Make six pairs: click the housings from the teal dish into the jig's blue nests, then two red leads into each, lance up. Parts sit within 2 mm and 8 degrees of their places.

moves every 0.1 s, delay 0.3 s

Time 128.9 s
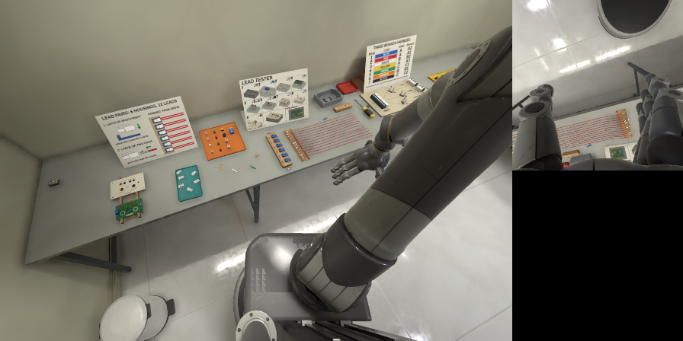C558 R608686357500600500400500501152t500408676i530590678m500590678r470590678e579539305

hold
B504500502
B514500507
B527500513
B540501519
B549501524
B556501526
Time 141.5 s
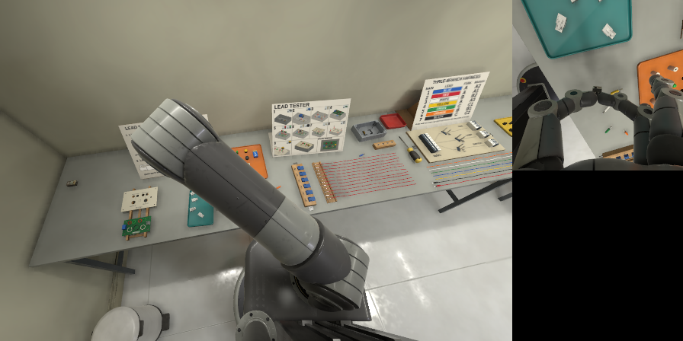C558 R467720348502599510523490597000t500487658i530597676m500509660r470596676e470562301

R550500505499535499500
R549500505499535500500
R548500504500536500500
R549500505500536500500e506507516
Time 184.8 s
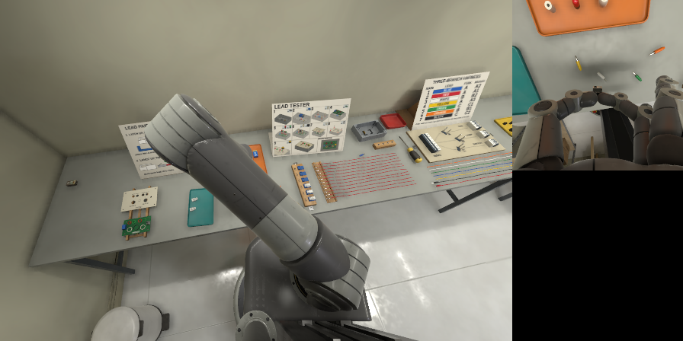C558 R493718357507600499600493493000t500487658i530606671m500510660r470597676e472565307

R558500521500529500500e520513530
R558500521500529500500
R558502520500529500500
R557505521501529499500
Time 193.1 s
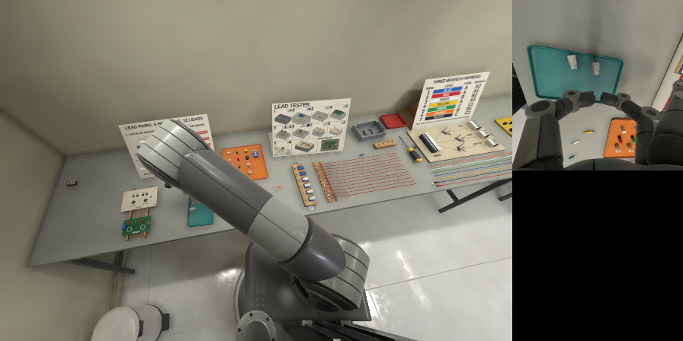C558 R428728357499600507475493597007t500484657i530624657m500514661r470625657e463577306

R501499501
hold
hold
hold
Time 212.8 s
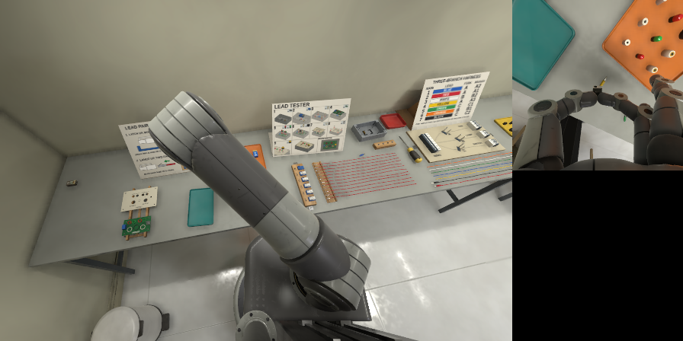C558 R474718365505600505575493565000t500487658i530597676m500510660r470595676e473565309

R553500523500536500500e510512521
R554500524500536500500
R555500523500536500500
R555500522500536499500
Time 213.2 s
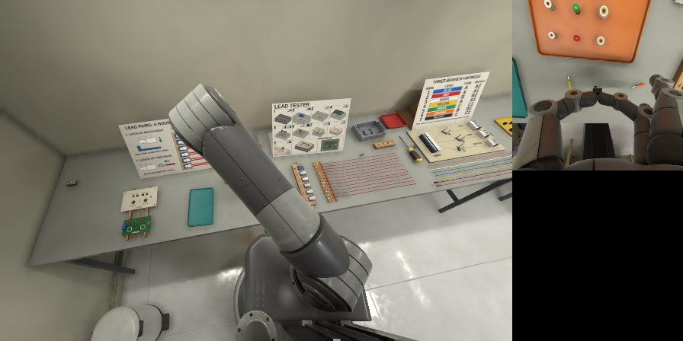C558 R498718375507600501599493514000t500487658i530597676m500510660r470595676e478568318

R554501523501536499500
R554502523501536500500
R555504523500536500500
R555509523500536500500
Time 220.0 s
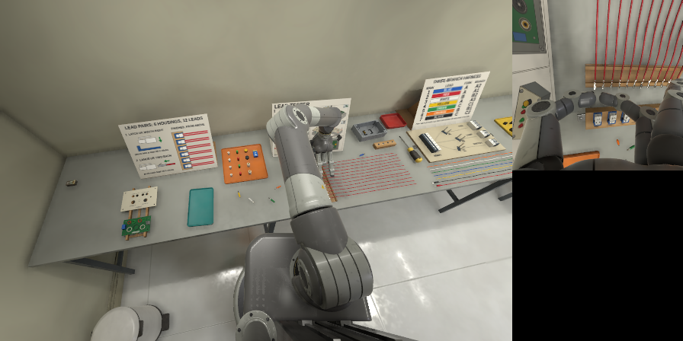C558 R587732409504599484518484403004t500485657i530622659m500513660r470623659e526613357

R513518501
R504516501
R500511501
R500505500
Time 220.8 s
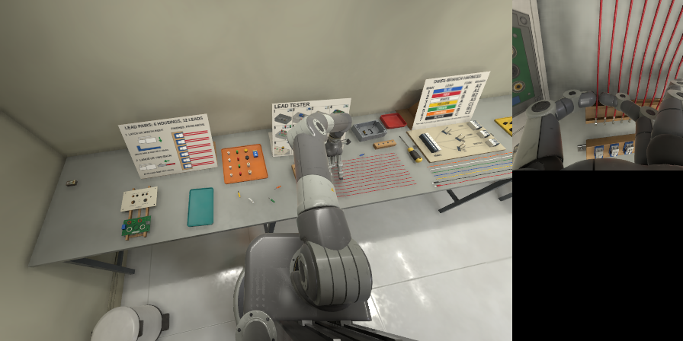C558 R600742411503599485518484403004t500485657i530622659m500513660r470623659e541625358

hold
hold
Rt500505500i500503497m500495500r500502498
hold
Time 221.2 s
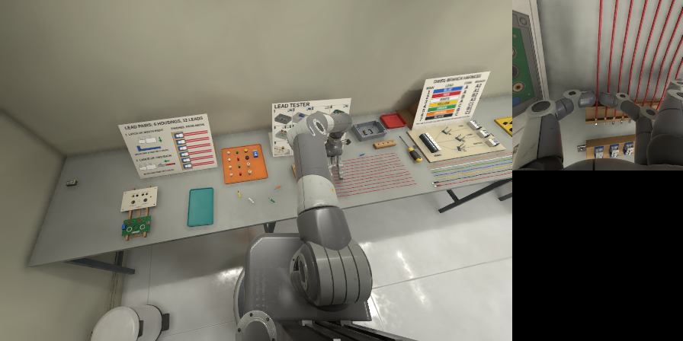C558 R601743411503599485518485403004t500485657i530622659m500513660r470623659e541625358

hold
Rt500504500m500495500
Rt500504500m500495500
Rt500504500m500494500
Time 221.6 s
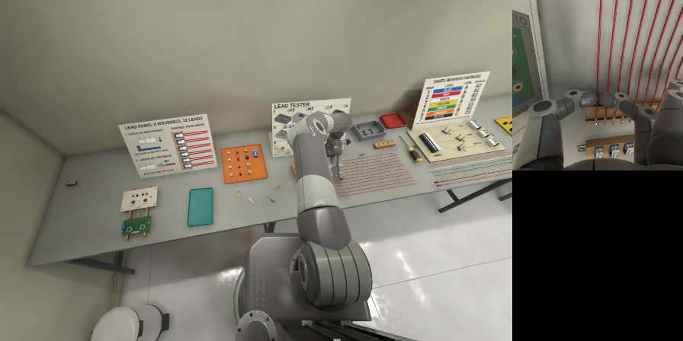C558 R600742411503599485518485403000t500488658i530621660m500510660r470622659e541625358

Rt500505500
Rt500501499m500497498
Rt500507495i500502499m500487492r500501499
Rt500513490i500498502m500477484r500498502
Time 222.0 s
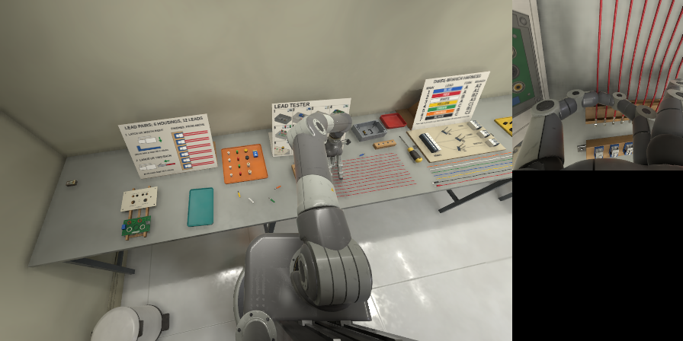C558 R600742411503599485518485403000t500490659i530621660m500508662r470622660e541625358

R499496499t500517487i500494505m500472478r500494505
R497488499t500517488i500492506m500472479r500492506
R491485497502500500500i500491507r500491506
R482489493505499500500i500493505r500493505
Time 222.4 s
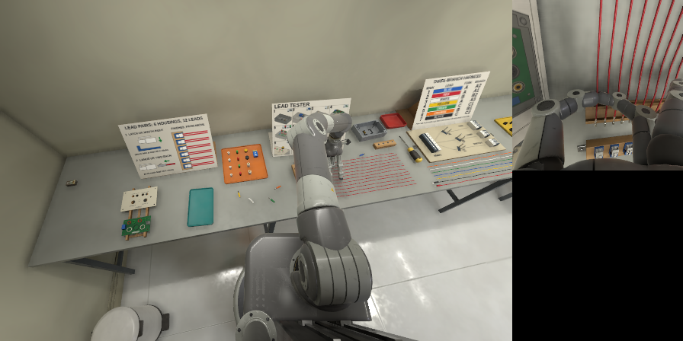C558 R600742411503599485518485403000t500491659i530621660m500508662r470620661e541625358

R477494491505499499500i500492505r500492505
R478497492503500499500i500495503r500492505
R483500495502500500500i500495503
R488501497i500494503r500494503
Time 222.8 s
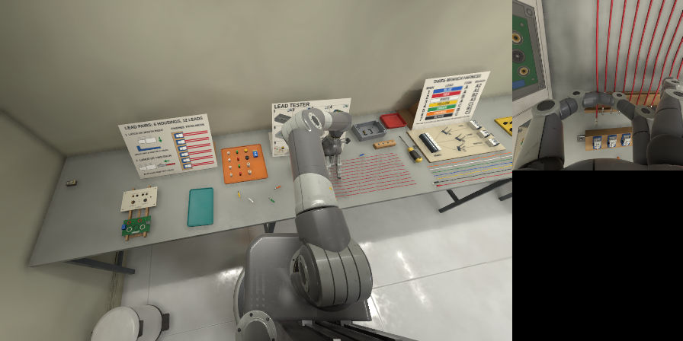C558 R596738409502599489518489402000t500491658i530612667m500508661r470611668e534617358

R493501498
Ri500495502r500496502
R500500500i500495502r500496502
Ri500495502r500496502
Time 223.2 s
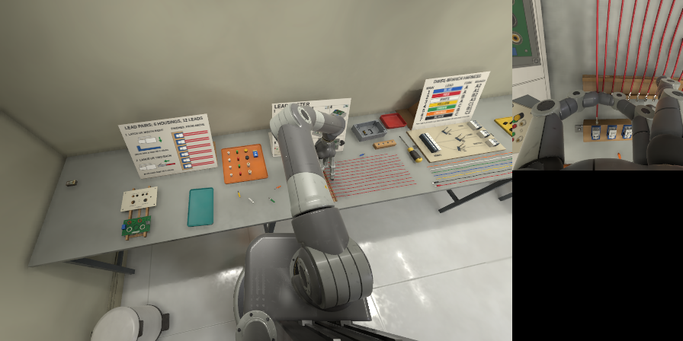C558 R588737407503600493518493402000t500491658i530605672m500508661r470603673e526611357

Ri500495502
Rr500497501
hold
hold
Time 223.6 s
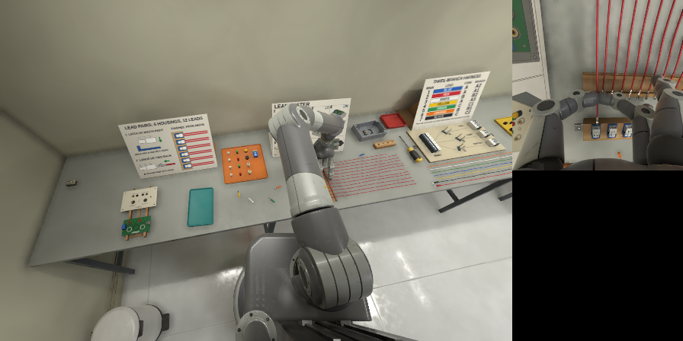C558 R587737407503600493518492402000t500491658i530598675m500508661r470598675e526611357

R499500502
R497500504
R496500503
R496500501
R496500499
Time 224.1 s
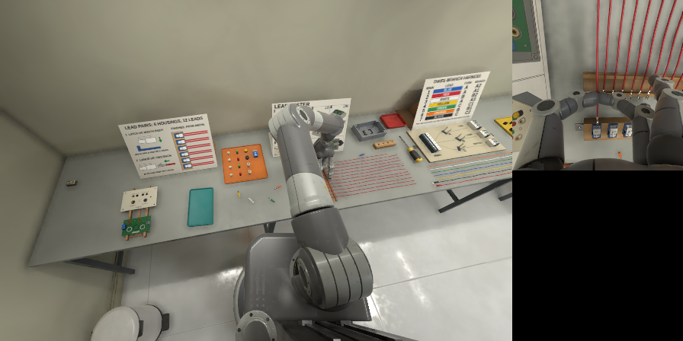C558 R587737407503600493518492402000t500491658i530595676m500508661r470595676e526612357

R495500499
R495500499
R495500499
R495500499
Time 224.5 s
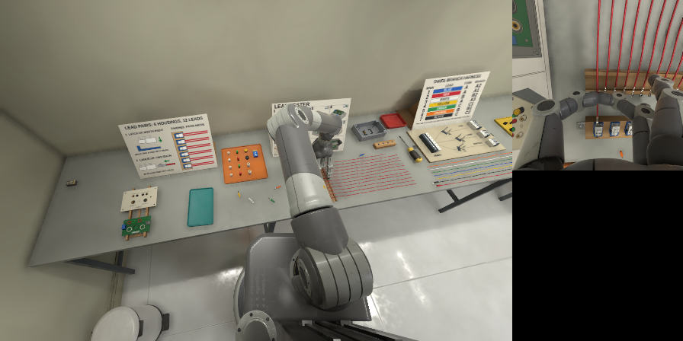C558 R586737408503600493518492402000t500491658i530595676m500508661r470595676e525612357

R496500499
hold
hold
hold
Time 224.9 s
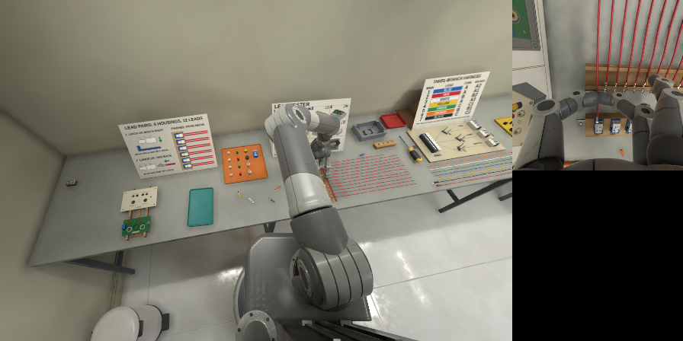C558 R583737407503600493518492402000t500491658i530595676m500508661r470595676e523611356

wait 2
R497500499
R493500497e491500498
R491500496
R492500497
R494500498
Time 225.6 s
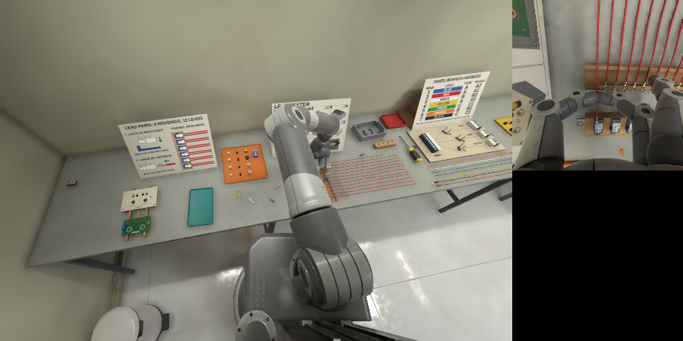C558 R582738407503600493518492402000t500491658i530595676m500508661r470595676e522611356

R494500498
R494500499
R495500499
R495500499
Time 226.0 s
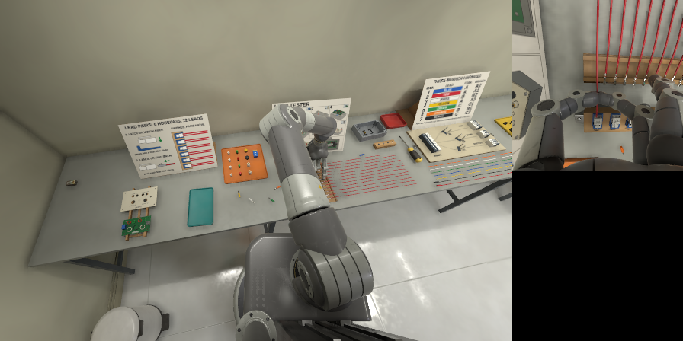C558 R579738406503600493518492402000t500491658i530595676m500507661r470595676e519610356

R494500499
hold
hold
R497498500
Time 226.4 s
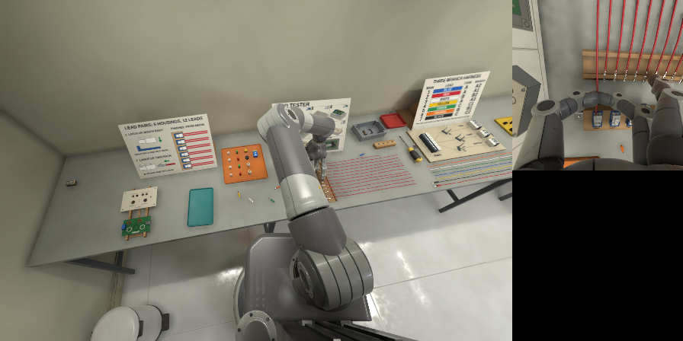C558 R577738405503600493518492402000t500491658i530595676m500507662r470595676e517610355

hold
hold
R499498500
R502498501
R503499501
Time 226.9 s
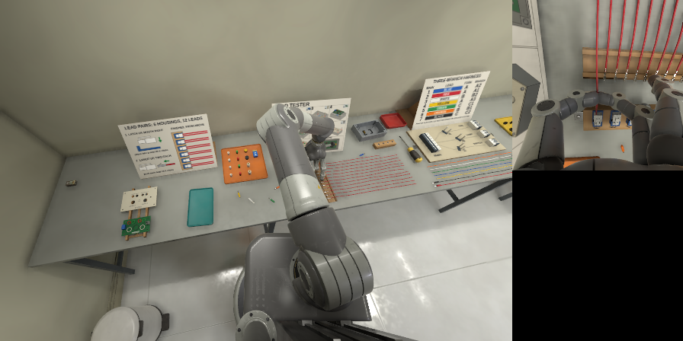C558 R577738405503600493518492402000t500491659i530595676m500508662r470595676e517610355

R503499501
hold
R501498500
R501498500
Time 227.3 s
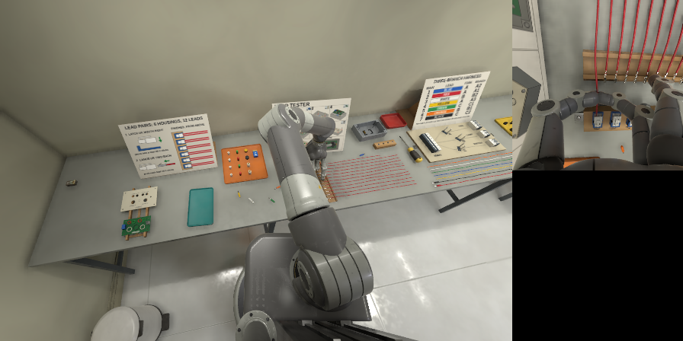C558 R578738405503600493518492402000t500491659i530595676m500508662r470595676e518610355

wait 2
R499498500t500512491i500508497m500479485r500508496
R497498499t500502496i500517491m500494493r500517491
Rt500495499i500522487m500504498r500527483
Rt500494500m500506499r500523484
R499500500t500494500i500515489r500513490
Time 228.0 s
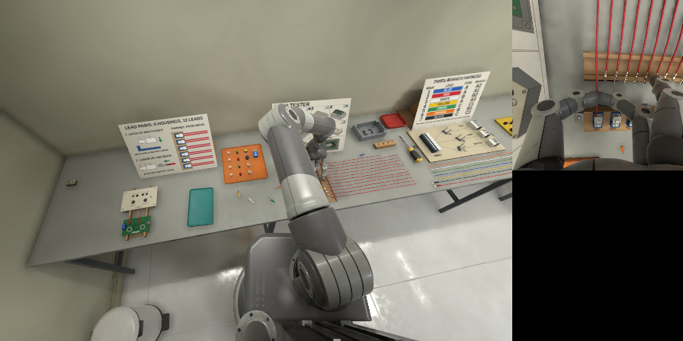C558 R578738405503600493518492402000t500491659i530599674m500508662r470599675e518610355

R500499500t500497500r500505495
R505493500499500500500m500501500
R512488500r500502498
R524492501498501500500r500505496
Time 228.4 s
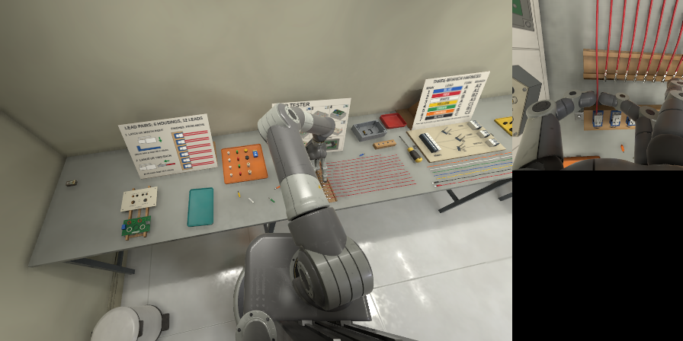C558 R578737405503600493518492402005t500485658i530621661m500513660r470624658e518610355

R535500501496501500500i500501499r500505496
R541505501495501501500r500503497
R540506502496500501500
R529511501498500500500
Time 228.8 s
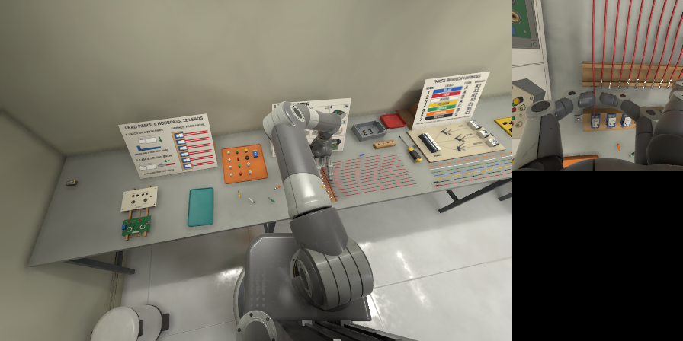C558 R586734406504599490518490402006t500484657i530624657m500513660r470624658e522609356

R516515500
R506515500500500500500r500503497
R502512500
hold
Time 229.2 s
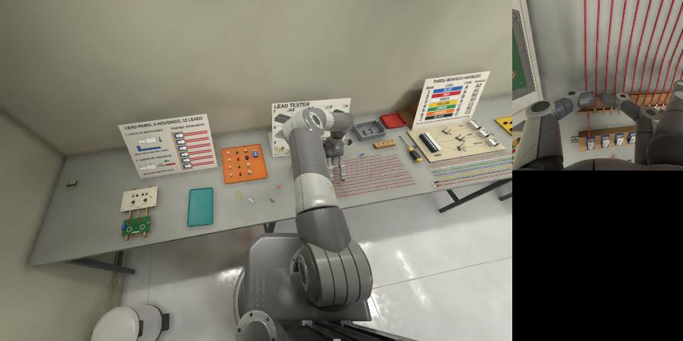C558 R600738406503599484517484403006t500484657i530625657m500513660r470622659e537617358

R500502500
hold
hold
hold
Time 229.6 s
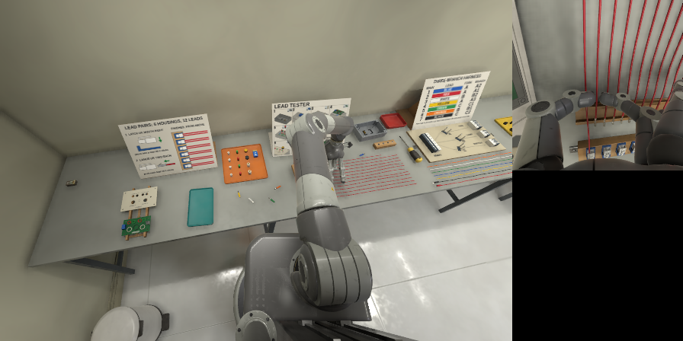C558 R601742406502599484517484403006t500484657i530625657m500513660r470622659e540622358

hold
hold
hold
hold
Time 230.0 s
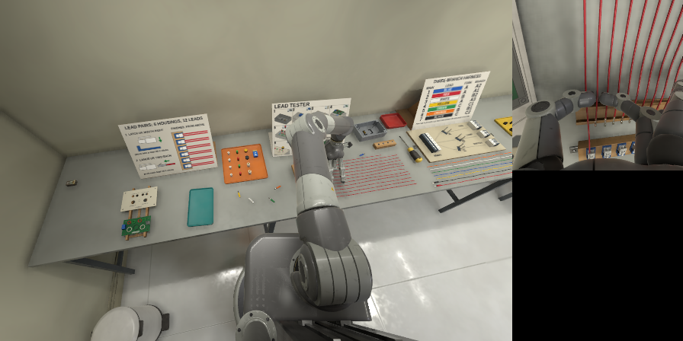C558 R601743406503599485517484403006t500484657i530625657m500513660r470622659e540622358

hold
hold
hold
hold
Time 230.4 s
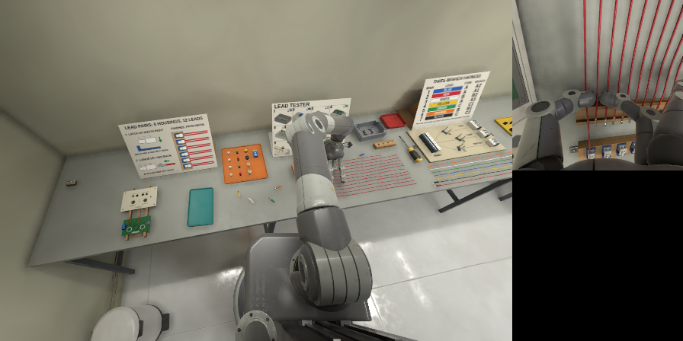C558 R601742406503599485517484403006t500484657i530625657m500513660r470622659e540622358

hold
hold
hold
hold
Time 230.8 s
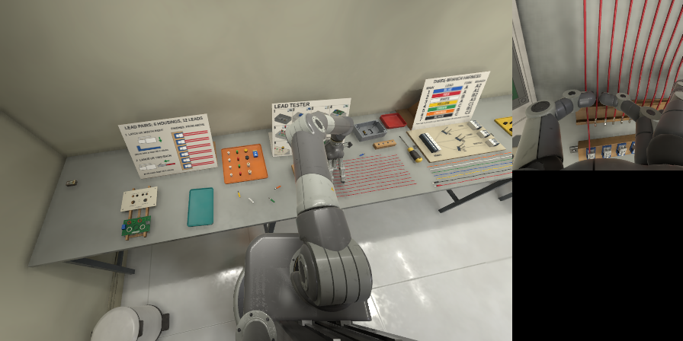C558 R601742406503599485517484403006t500484657i530625657m500513660r470622659e540622358

Rt500505501m500495500r500503497
hold
Rt500505500m500495500
Rt500505500m500495500r500503497
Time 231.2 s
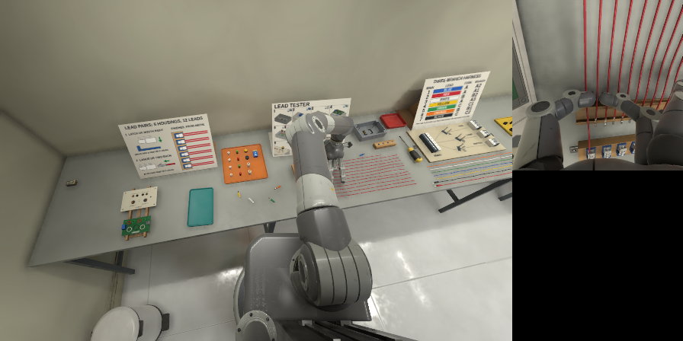C558 R601742406503599485517484403005t500484657i530625657m500513660r470622659e540622358

Rt500505500m500494500
Rm500494499
Rt500505499
Rt500506496i500498502m500490494r500503498
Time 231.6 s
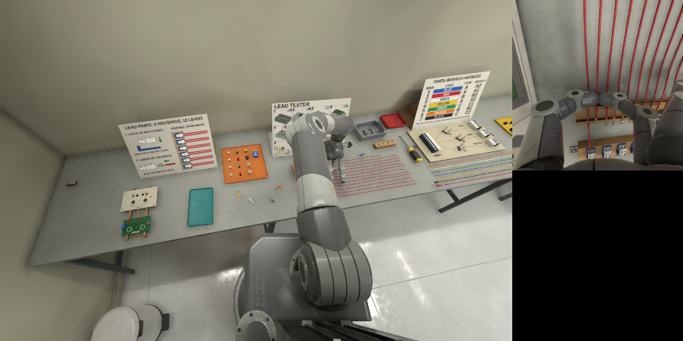C558 R601742406503599485517484403000t500490659i530625657m500508661r470621660e540622358

Rt500512491i500493506m500480486r500499500
Rt500517487m500472479r500495504
R499497500i500493506m500472478r500492506
R498490499i500492506m500472479r500492506
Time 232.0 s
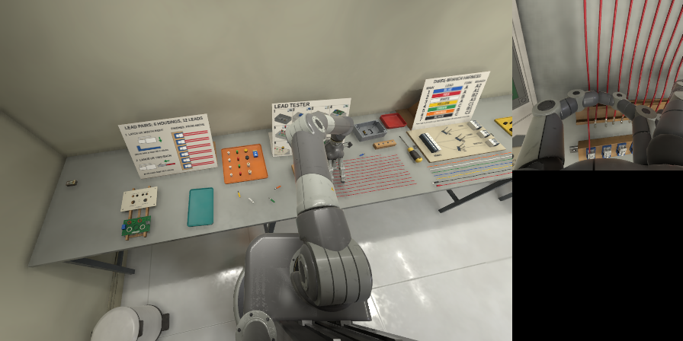C558 R601742406503599485517484403000t500490660i530624657m500508662r470622660e540622358

R493485499502500500500i500492506r500492506
R484488498504500500500i500492506r500492505
R478493497505500499500i500492505r500492505
R477497497504500499500r500492505e473488497
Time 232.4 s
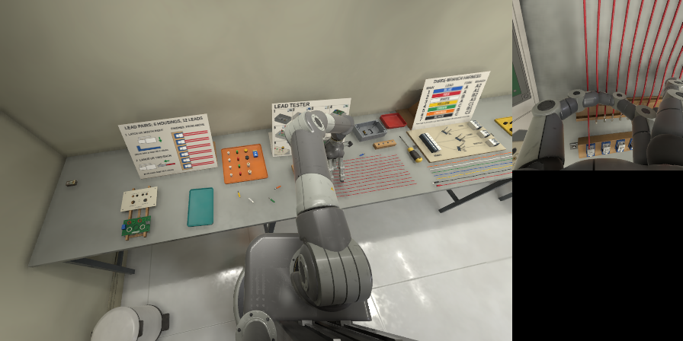C558 R601740406503599485517485403000t500491659i530615665m500508662r470613666e539620358

R480499497502500500500i500497502r500492505
R486500497i500496502r500493504
R492501498i500496502
R496501499i500497501
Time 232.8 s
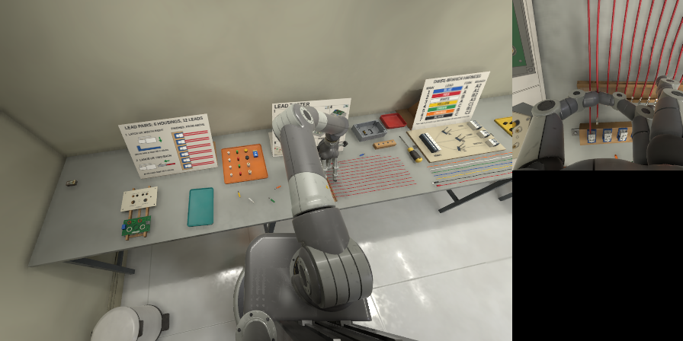C558 R592737405503600492517492402000t500491659i530605671m500508662r470604672e529612357

Ri500497501r500498501
Ri500496502
Ri500495502
Ri500495502
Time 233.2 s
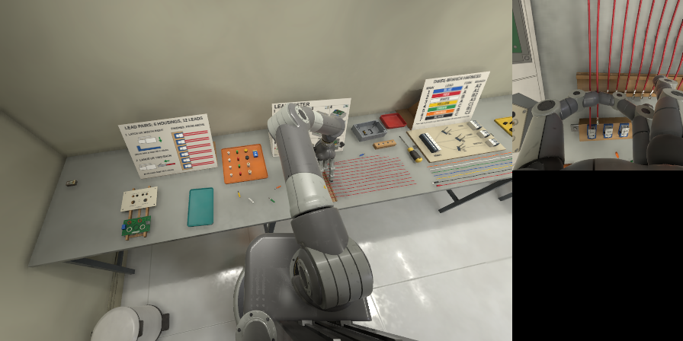C558 R588737404503600492517492402000t500491659i530602673m500508662r470599675e525611357

Rr500499500
Ri500498501
Rr500499500
Rr500498501
hold
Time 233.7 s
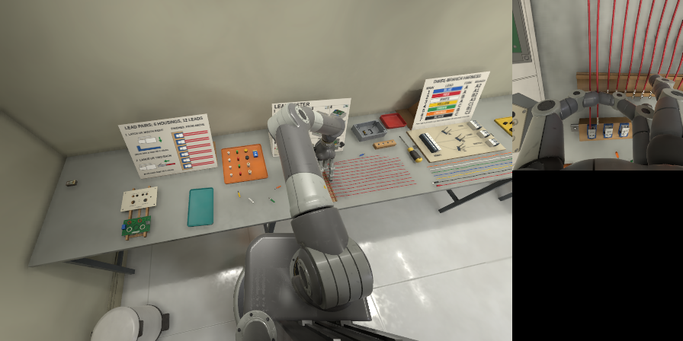C558 R588737404503600492517492402000t500491659i530596676m500508662r470597676e525611357

R500500501
R498500505r500499500
R497500507
R496500504
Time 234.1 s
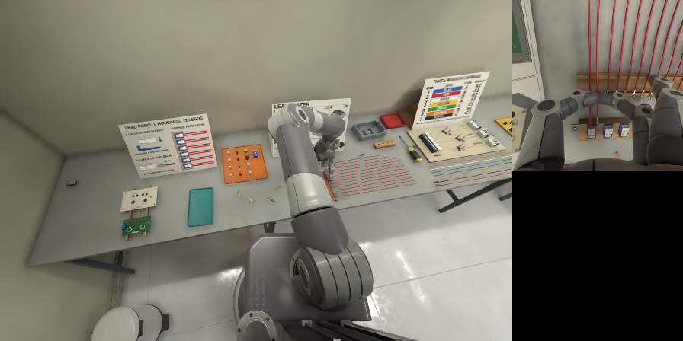C558 R588737404503600492517492402000t500491659i530595676m500508662r470596676e525611357

R496500500
R496500499
R495500499
R495500499
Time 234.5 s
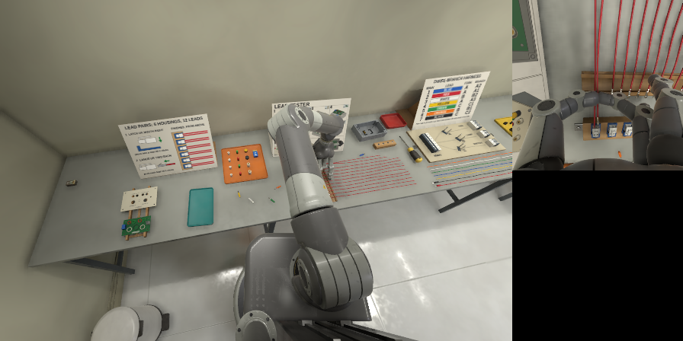C558 R587737406503600492517491402000t500491659i530595676m500508662r470594676e525612357

R495500499
R496500499
R497500499
hold
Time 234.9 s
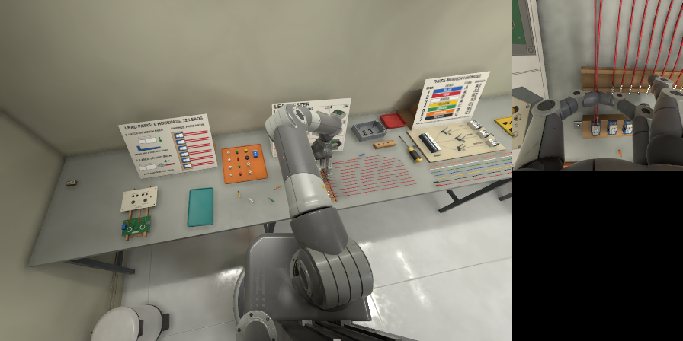C558 R585737406503600492517492402000t500491659i530595676m500508662r470594676e523611356

R499500500
hold
hold
hold
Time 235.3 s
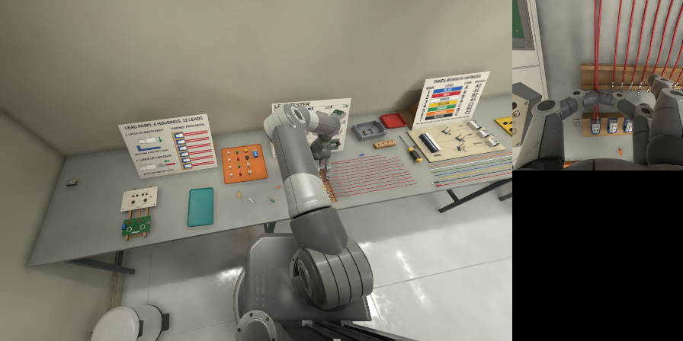C558 R583737405503600492517492402000t500491659i530595676m500508662r470594676e522611356

R497500498
R494500497
R492500497
R492500497
R493500498
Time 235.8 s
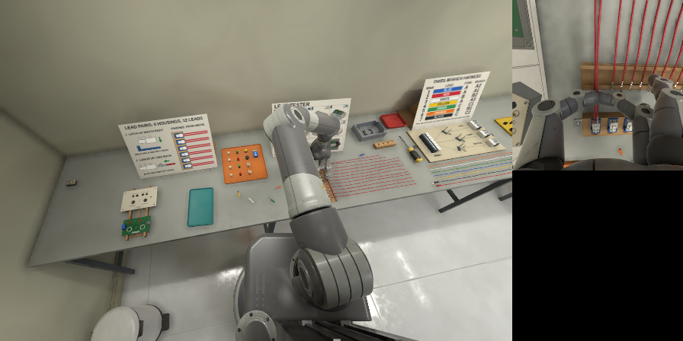C558 R583738405503600492517492402000t500491659i530595676m500508662r470594676e522611356

R494500499
R494500499
R495500499
R495500499
